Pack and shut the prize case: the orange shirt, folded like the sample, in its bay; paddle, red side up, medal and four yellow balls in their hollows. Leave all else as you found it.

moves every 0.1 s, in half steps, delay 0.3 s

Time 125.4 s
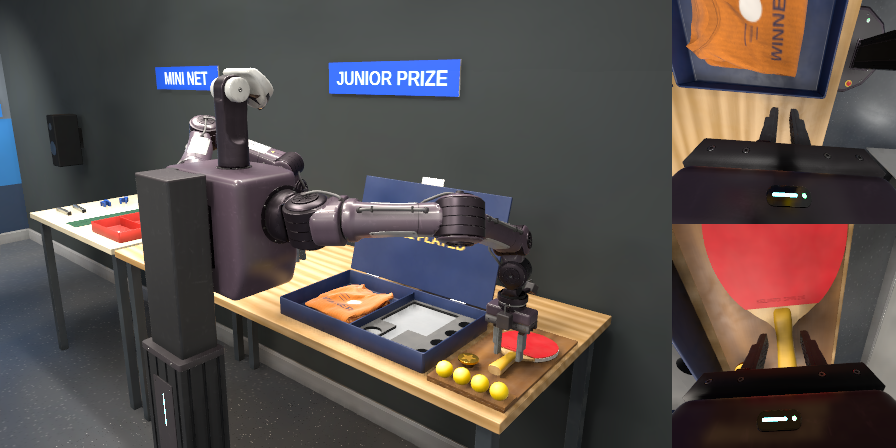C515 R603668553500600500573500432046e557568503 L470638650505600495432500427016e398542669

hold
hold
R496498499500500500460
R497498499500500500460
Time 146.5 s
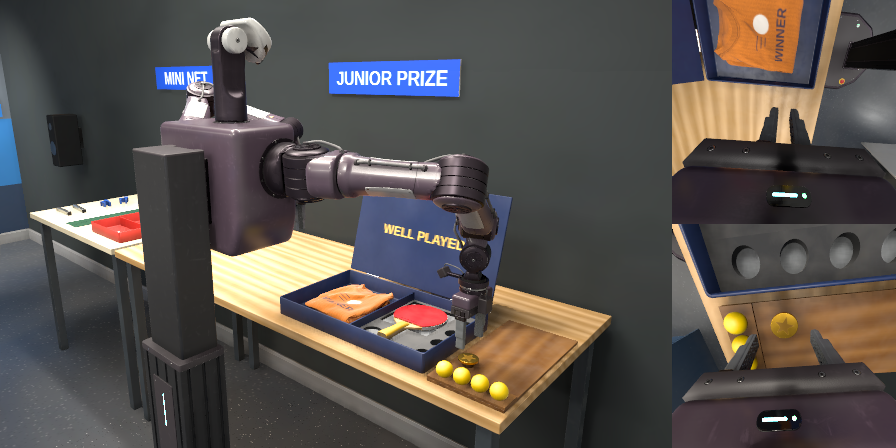C515 R579656552499600499569501573075e554548494 L470613650505600495432500427016e398517669

hold
hold
R496498501
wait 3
R498504501500500500489
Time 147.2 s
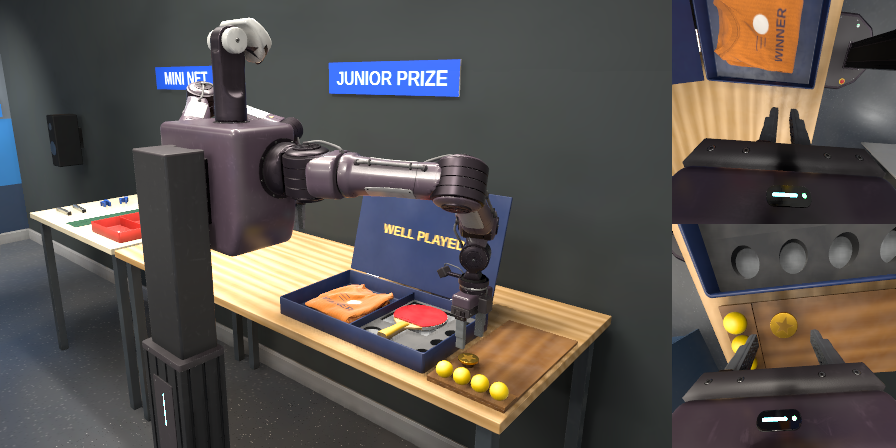C515 R579656552500600500569501573075e554547494 L470613650505600495432500427016e398517669

R498508501
R497512499
R496514499
R496516499
R497518499
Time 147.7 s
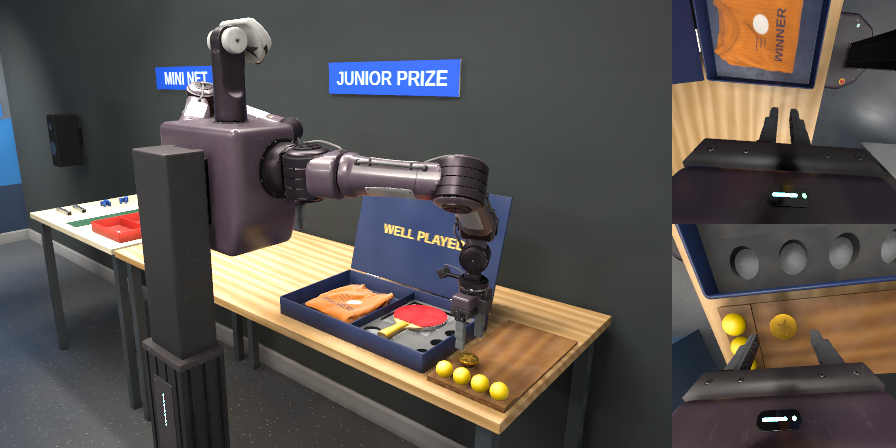C515 R579657552499600500569501573075e554548495 L470613650505600495432500427016e398517669

R497520499
R497518499
R498518501
R497518499
